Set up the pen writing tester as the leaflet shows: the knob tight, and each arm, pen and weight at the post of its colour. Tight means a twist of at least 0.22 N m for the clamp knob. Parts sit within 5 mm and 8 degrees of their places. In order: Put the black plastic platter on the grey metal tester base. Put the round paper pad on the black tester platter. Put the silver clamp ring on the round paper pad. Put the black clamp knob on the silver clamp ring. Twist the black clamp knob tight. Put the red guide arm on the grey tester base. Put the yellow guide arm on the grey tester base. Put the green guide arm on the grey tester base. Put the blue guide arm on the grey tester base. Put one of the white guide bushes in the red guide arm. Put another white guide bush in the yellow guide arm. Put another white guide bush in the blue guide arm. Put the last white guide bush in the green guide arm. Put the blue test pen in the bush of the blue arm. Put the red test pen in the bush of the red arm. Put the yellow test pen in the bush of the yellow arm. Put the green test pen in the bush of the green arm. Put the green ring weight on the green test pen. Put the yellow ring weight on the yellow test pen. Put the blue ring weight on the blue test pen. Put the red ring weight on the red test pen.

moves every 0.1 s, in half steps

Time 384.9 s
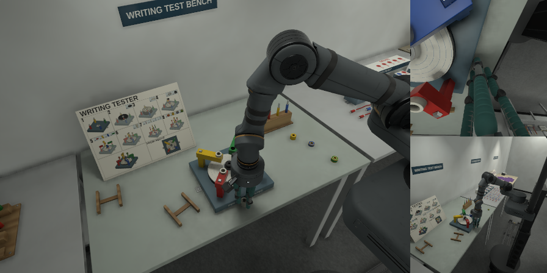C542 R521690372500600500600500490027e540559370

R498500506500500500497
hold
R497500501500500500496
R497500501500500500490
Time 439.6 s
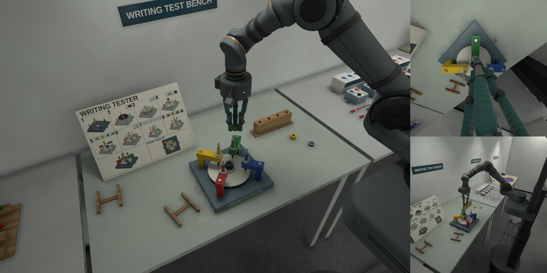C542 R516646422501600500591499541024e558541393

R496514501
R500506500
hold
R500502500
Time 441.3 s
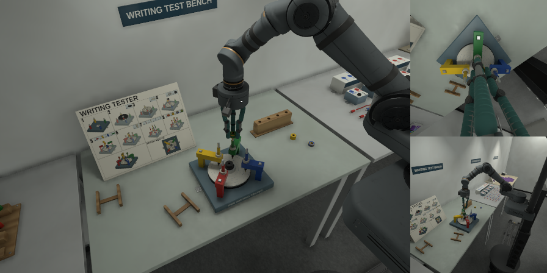C542 R515653419500600500591500541024e555544393

R500512500
R500512500
R500512500
R500510500
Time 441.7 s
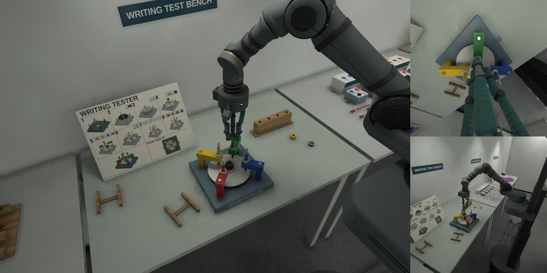C542 R514655419500600500591500541024e554545394

R500510500
R500510500
R500510500
hold
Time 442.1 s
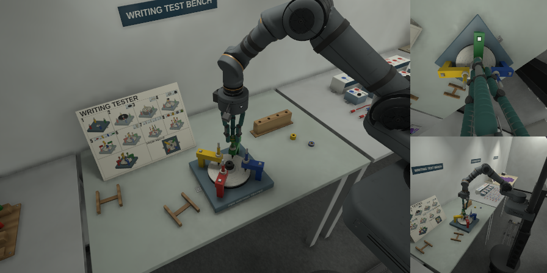C542 R514657419500600500591500541024e554546394

hold
hold
R500500500501500498510
hold
hold
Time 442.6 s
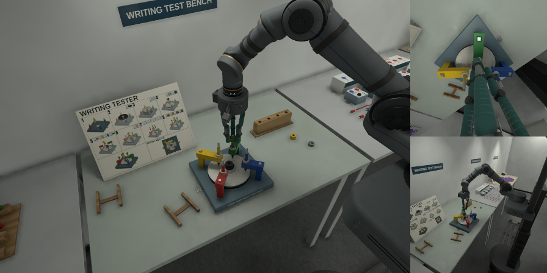C542 R514657419501600500591499541028e553547394

hold
hold
hold
R500490500
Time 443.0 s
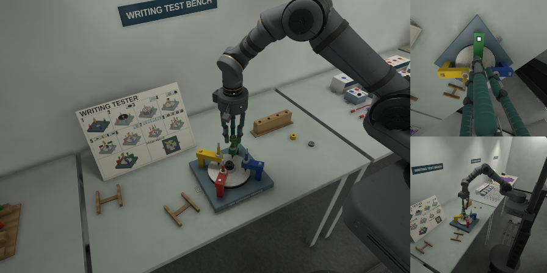C542 R514657419501600500591499541034e553547394

R500470500
R504450501500500500507
R509434503
R529444514
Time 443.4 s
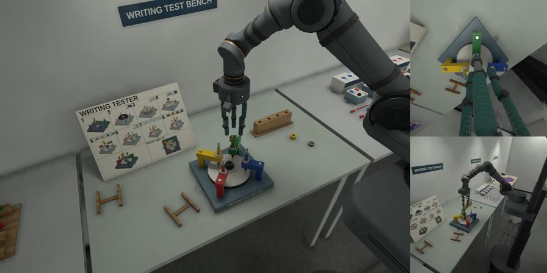C542 R515648420500600501591499541040e557541392

R554474529498500499500
R577506541
R588528546
R592540548
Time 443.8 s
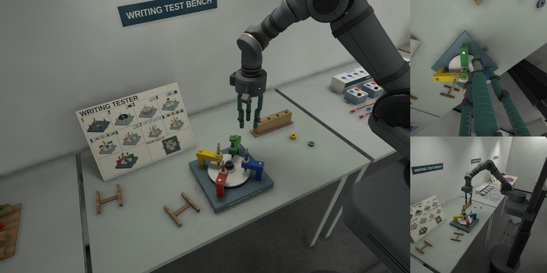C542 R532648429501600500591500541041e567538397

R592546546
R590548545
R590548547
R590546547
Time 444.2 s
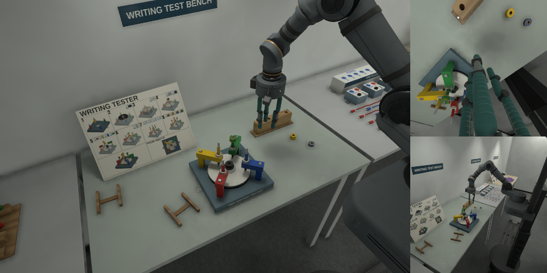C542 R551658439501600499591500541041e576542406

R590546547
R590548547
R590548547
R590548547502500501500
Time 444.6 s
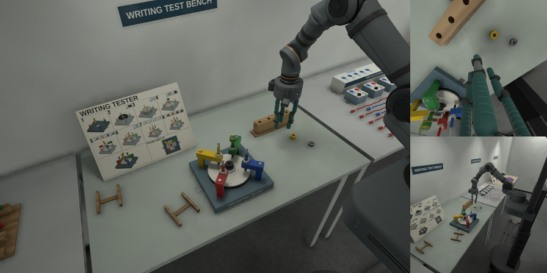C542 R571669450501600499591500541041e587548417

R588550546
R577552541
R561556533
R539552522
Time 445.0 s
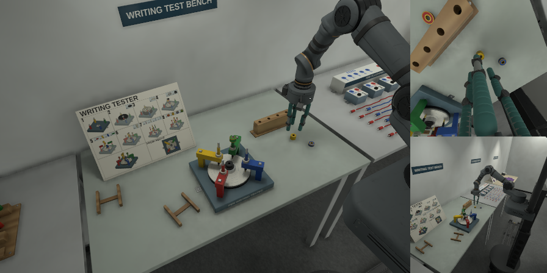C542 R586681458500600499591500541041e597557426

R520538511
R505522504
R502510501
R500504500
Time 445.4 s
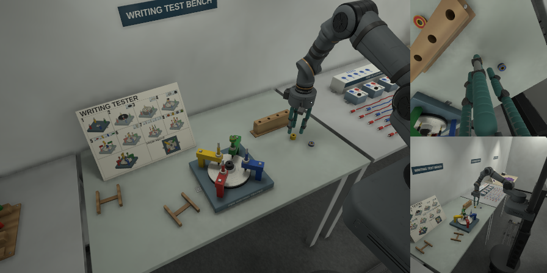C542 R587685459500600500591500541041e599562428

hold
hold
hold
R500522500
R500544500
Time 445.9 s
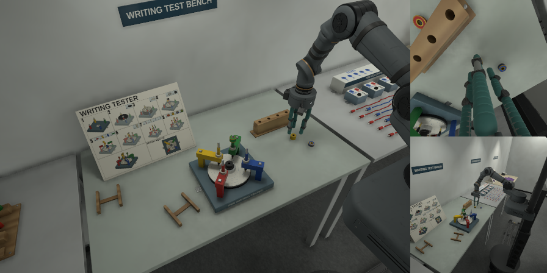C542 R587687459500600500591499541041e598563429

R500550500
R499542502
R500524500
hold
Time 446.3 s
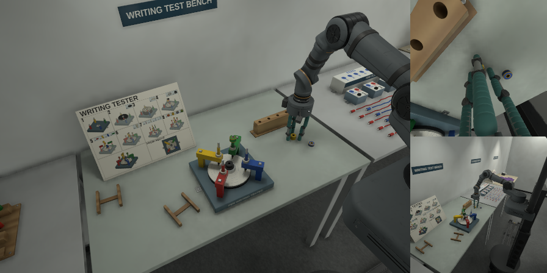C542 R587695459501600500591499541041e597570431

R500500500
R500500500499500502479
hold
R500500500500500500500
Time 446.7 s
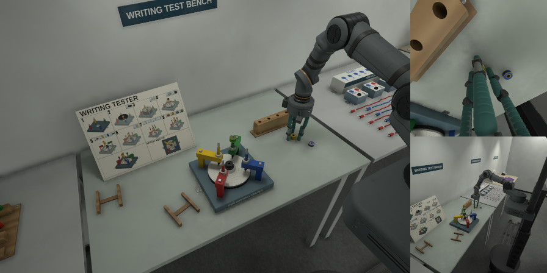C542 R587695459500600500591500541034e598570431

hold
hold
hold
R500500500500500500494
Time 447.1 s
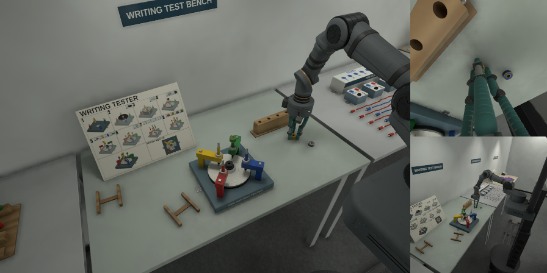C542 R587695459500600500591500541024e598570431

hold
hold
hold
hold
R498480499
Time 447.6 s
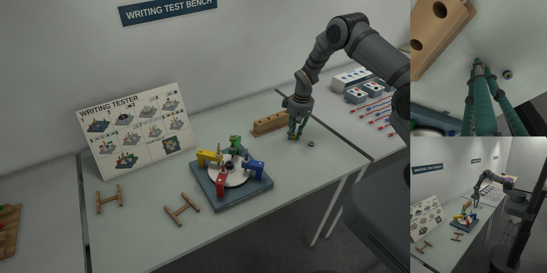C542 R587695459500600500591500541024e598570431

R492460497
R475440487
R455430476e477444467
R436432466
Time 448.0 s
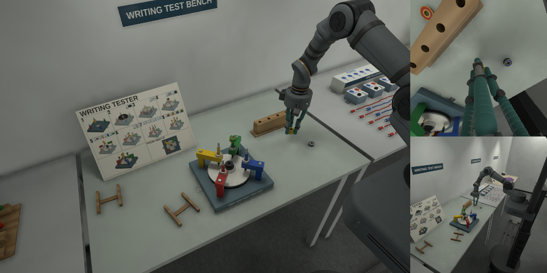C542 R580682456500600501591500541024e595560426

R425440460
R417444457
R417446457
R417446457
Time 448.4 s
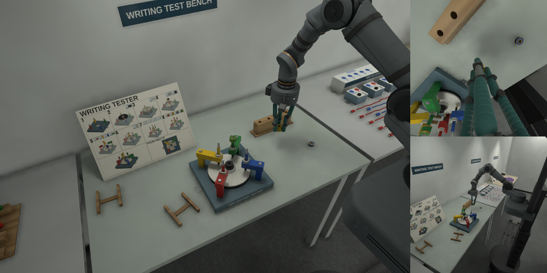C542 R563670446500600500591500541024e585550417

R417448457
R417448459
R415446459
R415446459
